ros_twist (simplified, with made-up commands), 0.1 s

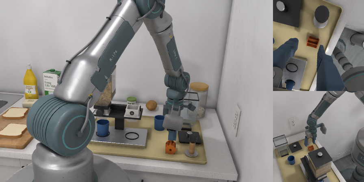R 311 -449 90, 1 -1 -100, -91 42 -1, 60. Camera -601 24 670, 89 -30 -35, -31 -95 3

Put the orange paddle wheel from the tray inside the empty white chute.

twist: {linear: {x: 0.001, y: 0.004, z: -0.079}, angular: {x: 0.00, y: 0.00, z: 0.00}}
gripper: {position: 0.060}
